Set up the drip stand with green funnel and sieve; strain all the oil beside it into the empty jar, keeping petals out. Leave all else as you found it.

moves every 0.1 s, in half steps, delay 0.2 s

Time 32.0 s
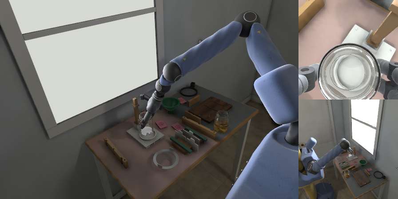C532 R486686490461591514533500594076t500450676i515548678m485547678e614564509

R501528498e490520513
R501518498e492516509
R499512497e495512509
R499510497e496512507
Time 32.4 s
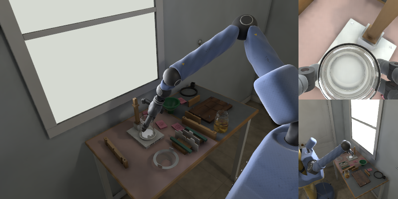C532 R486694492461591514533499594076t500450676i515548678m485547678e612568511

R499506497e497508505
hold
hold
hold
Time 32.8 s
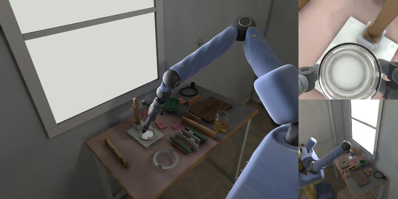C532 R486695492461591514533499594076t500450676i515548678m485547678e611568511

Rt500512499i500490499m500490499
R502500497t500501500i500499500m500499500
Rt500499500i500501500m500501500
R503494495t500498500i500503500m500503500
R511476493t500497500i500504500m500504500
R520450491t500492500i500508500m500509500
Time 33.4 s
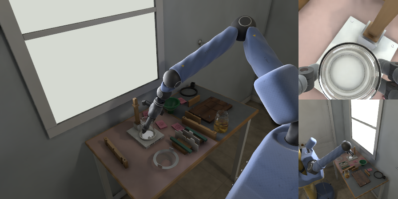C532 R486695491461591514533499594080t500448676i515551678m485550678e612568511

R531424488t500489500i500510500m500511500
R540412492499504497500t500492500e557454479
R551422519498520496500e557458476
R560440555495538492500e548470482
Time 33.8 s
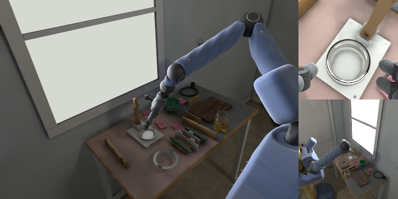C532 R493681490461591515534499594100t500438676i515560678m485560678e622560508

R562466587493554489500e532486494
R560488606491564488500e513498501
R561498612491566488500e506506506
R563496613491566488500e506510509
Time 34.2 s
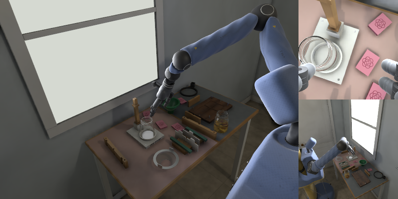C532 R508673510476595522570501571102t500437676i515561678m485561678e630556506

R563496613492568490500e506514513
R563498613491568492500e503520518
R562498614490566494500e505524522
R563498616489566495500e504528524
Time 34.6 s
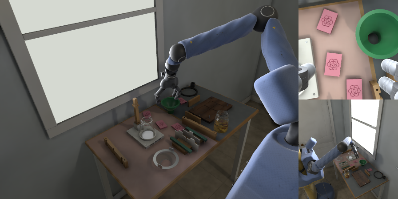C532 R521672532491597522594500535102t500437676i515561678m485561678e633559509

R565498617488568497500e506532525
R564496614488568500500e505536526
R564496614488566500500e506538529
R566498615489566503500e503540530
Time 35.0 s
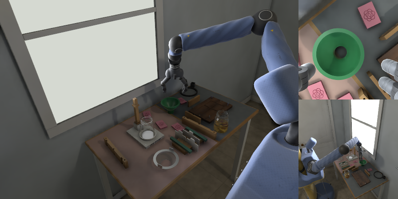C532 R537672560502599512598500479102t500437676i515561678m485561678e636565514

R564498614491566504500
R565500612490566505500e498534522
R565496612491566506500e497526517
R565494612493566508500e498536522
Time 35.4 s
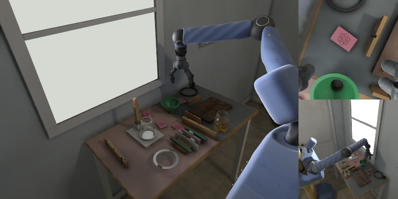C532 R549672583502600502579499439102t500437676i515561678m485561678e638572519

R565496612495564511500e503548530
R567500613497564512500
R567508609497568512500
R563520604500570512500
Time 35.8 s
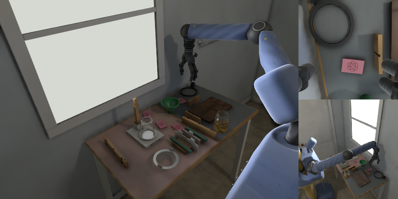C532 R564672608493600496540499409102t500437676i515561678m485561678e640581524

R559538599503570514500
R554556591505572515500
R549572577505570515500
R539580563503562514500
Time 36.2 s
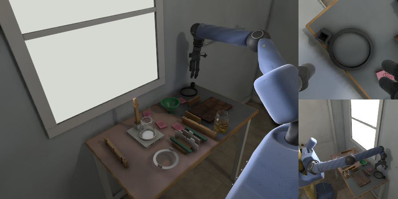C532 R577680631483598502487500401102t500437676i515561678m485561678e646595531

R525568543505548510500
R513548524506532506500
R505520508505516503500
hold
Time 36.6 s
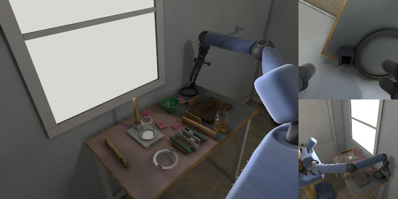C532 R583696642478597511452499413102t500437676i515561678m485561678e657608535

hold
hold
hold
hold
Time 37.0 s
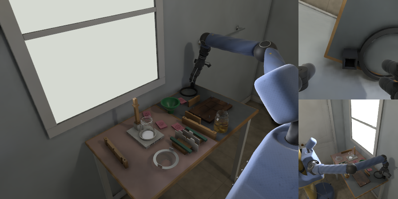C532 R584696642478597513450500413102t500437676i515561678m485561678e659609535

hold
R499496495
hold
R498496496
hold
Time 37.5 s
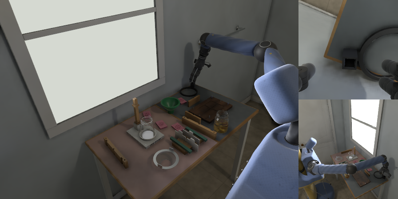C532 R583696642478597513450500413102t500437676i515561678m485561678e659609535

hold
R498512496t500511500i500492500m500492500
R493526496t500515500i500488500m500488500
R490534497501498503500i500488500m500488500
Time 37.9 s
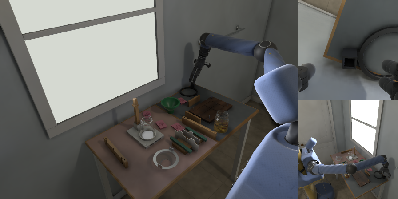C532 R583699642478597513450500413093t500442677i515558678m485558678e659609536

R490530497t500506500i500488500m500488500
R494526499500500500500t500506500i500488500m500488500
R493520500t500501500i500499500m500499500
R493516500t500507499i500497499m500497499
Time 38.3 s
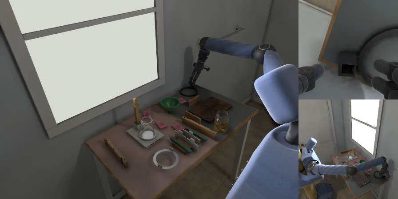C532 R581705642477597512451499413071t500452677i515545678m485545678e659614537

R497512498t500503500i500497500m500497500
R498510499t500505500i500495500m500495500
R498508499t500504500i500495500m500495500
R497504498t500505500
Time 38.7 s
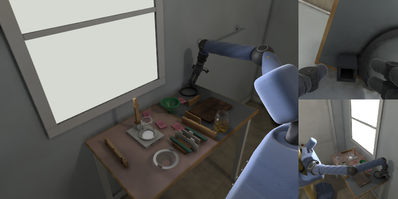C532 R580709643477597512451499413062t500457676i515541678m485541678e658616537

Rt500512498i500491499m500491499
Rt500502500i500498500m500498500
Rt500498501m500501501
Rt500495501i500503501m500503501
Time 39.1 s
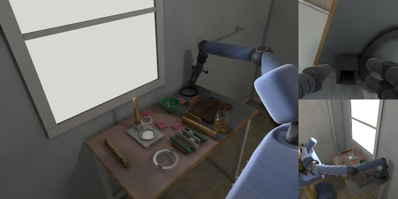C532 R580710643477597512451500413048t500465676i515535677m485535677e657616538

hold
R502496497
hold
hold
hold
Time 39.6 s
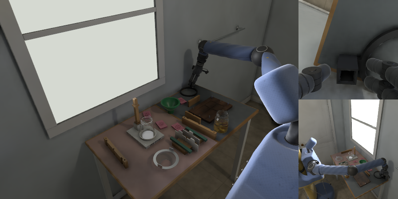C532 R580710643477597512451500413054t500461676i515537678m485537678e658616538

Rt500505500i500495500m500494500
hold
Rt500505500i500494500
Rt500505500i500495500m500494500
Rt500505500i500495500m500495500
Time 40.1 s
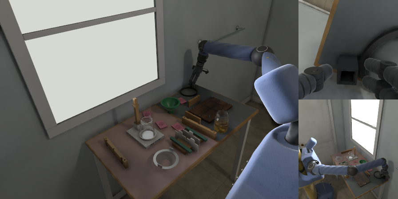C532 R580710643477597512451500413043t500466676i515532678m485531678e658616538

Rt500505500i500495500m500495500
Rt500505500i500495500m500494500
Rt500505500i500495500m500495500
Rt500505500i500495500m500495500
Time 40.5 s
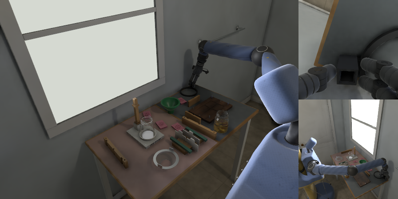C532 R580710643477597512451500413033t500471676i515527678m485526678e658616538

Rt500499500i500495500m500499500
Rt500501500i500499500m500498500
R499496497t500509498i500494498m500493498
Rt500518494i500489496m500487496
Rt500523491i500484494m500483493
Rm500483493
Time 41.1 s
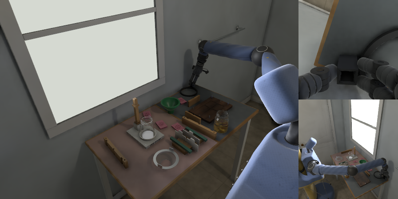C532 R580710643477597512451499413025t500475676i515523678m485523678e658616538

Ri500483494m500482493
Rm500482494
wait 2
R499468497
R497440493
R486410480500496500500
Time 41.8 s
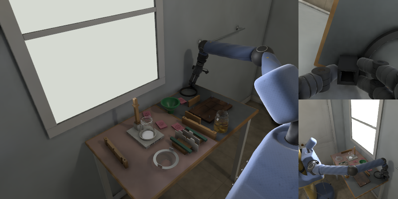C532 R580708643477597512451499413025t500475676i515523678m485523678e657615537

R474396466500490500500
R454402444500484500500
R440420426500480500500e487456487
R431438416498476499500e487462487
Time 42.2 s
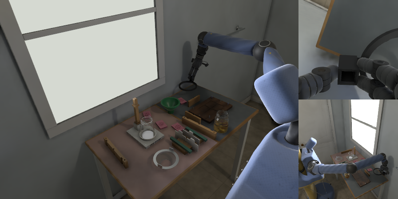C532 R574688636476596512457500410025t500476676i515523678m485523678e657605534

R428448410497476501500e485470491
R425454408497476501500e481476493
R423456407497476501500e476476493
R422456408497476501500e472460485
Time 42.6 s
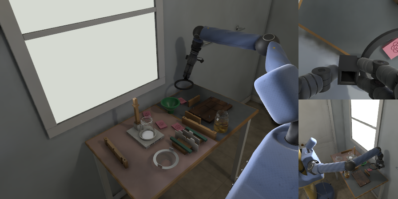C532 R557676615475597507476500403025t500476676i515523678m485523678e657596531

R425456408498478499500e466454482
R423454407500476500500e464464485
R425456408497476501500e462476489
R424458409497476501500e460480490
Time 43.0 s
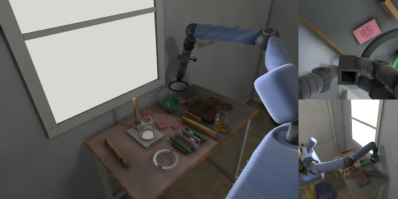C532 R540667595474597503493501400025t500476676i515523678m485523678e652586527

R424458409497478501500e456476487
R425456408497478501500e453474485
R423454407497476501500e449462476
R423454407499476502500e446454470
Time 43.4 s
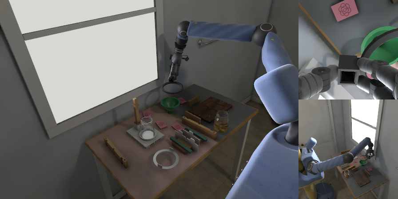C532 R526659578474597498508500400025t500476676i515523678m485523678e644580524

R425456408500476500500e444462473
R427456409498478499500e440472475
R424458409497478501500e437476476
R424458409497476501500e437478473
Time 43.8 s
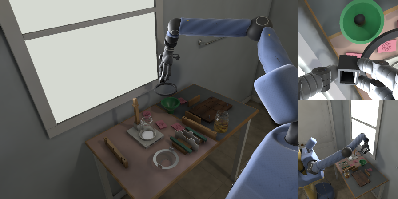C532 R509650557475597493526500403025t500476676i515523678m485523678e632570517

R423458407499476502500e435480472
R423466404499476502500e432484473
R423474404498476499500e427486470
R420482405498476499500e424490468
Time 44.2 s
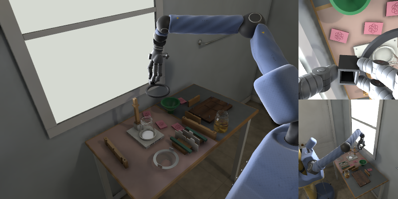C532 R492642537477597489543500409025t500476676i515523678m485523678e618564510

R420490405499478502500e427496470
R423496404499478502500
R427496409500478500500
R441498427500484500500
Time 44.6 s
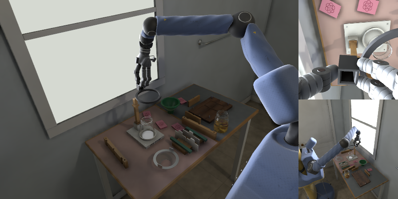C532 R475640517479597485558500418025t500476676i515523678m485523678e602562502

R459500447497488501500
R482498475
R495496492
hold
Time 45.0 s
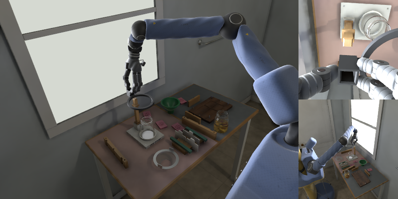C532 R465641505481597482565499424025t500476676i515523678m485523679e593562498

hold
R499498497
hold
hold
R501500498
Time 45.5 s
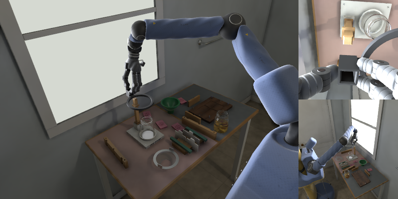C532 R465641506481596482565499424025t500476676i515523678m485523679e593562498

Rt500520493m500481493
R499498497
hold
hold
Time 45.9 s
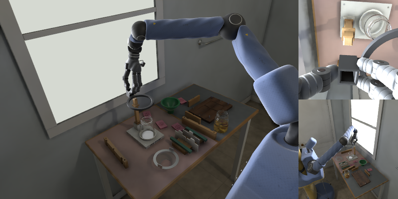C532 R465641506481596482565499424025t500476676i515523678m485523678e593562498

R511504509499498497500
R523514521498498496500
R524520522496498495500
R520522517
R509522508
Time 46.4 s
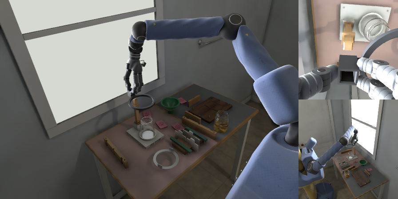C532 R469644510483596480566496425025t500476676i515523678m485523678e595563500

R503520499
R500520496
R500522496
R501528498498500499500
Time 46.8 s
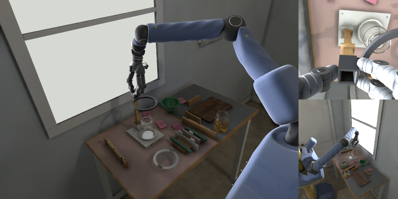C532 R470649511483597480566496425025t500476676i515523678m485523678e596566503

R501532498
R499528497
R499522497
R499518497
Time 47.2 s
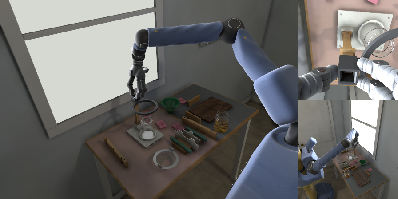C532 R471656511484596479566495425025t500476676i515523678m485523678e596570506

R500514496
hold
hold
hold
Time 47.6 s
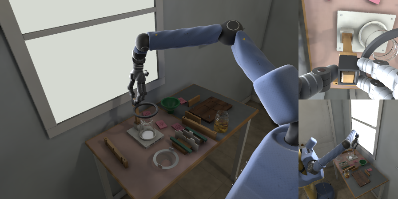C532 R471660511483596479566495425025t500476676i515523678m485523678e596571507

Rt500515495i500486495m500485495
R499498497t500505499i500495499m500495499
R499496497t500499500i500501500m500501500
R500492500t500498500i500502500m500502500
R505474503t500497500i500503500m500503500
R513454510502498501500t500496500i500504500m500504500e505474484
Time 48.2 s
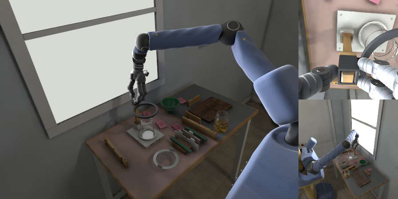C532 R471659511484596479566495425029t500474677i515525679m485525679e596571507

R535448528504494498500t500488500i500512499m500513499e513462478
R555458548505488496500t500481500i500519499m500519499
R574492563508484495500t500475500i500524500m500524499
R583528571509480494500t500473500i500526500m500526500
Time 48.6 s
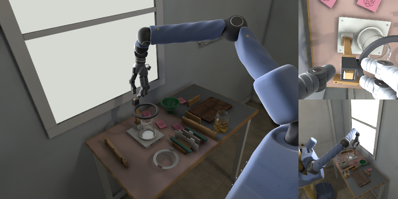C532 R478650518485597481570496429051t500462677i515536678m485536678e600564503

R586546573510478492500t500473500i500527500m500527500
R586546571511478493500t500472500i500528500m500524500
R587542569513478494500t500473500i500525500m500527500e535492507
R590542568513478494500t500480500i500521500m500523499
